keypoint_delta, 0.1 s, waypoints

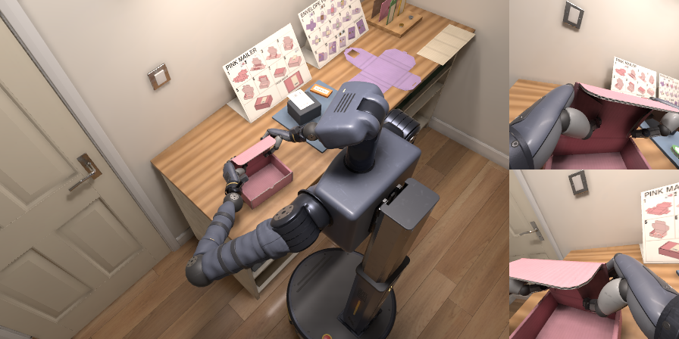R -98 1231 958, -69 59 -41, -61 -17 78, 19, tips 14 20 125, 22 54 126, 4 53 126, -13 53 122, -28 56 110. L -172 1225 896, 50 46 73, 71 27 -65, 0, tips 15 -41 122, 20 -56 123, 4 -54 122, -12 -56 122, -27 -59 110. Base. Camera 2184, -9 82 57, 99 11 0

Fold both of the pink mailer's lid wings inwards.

R500501499488497515511503486t504531491i498488493m501496496r501497499l500495500 L501500501498503498498503499t494480490i500507497m501512493r500500500l500499500 B500500500
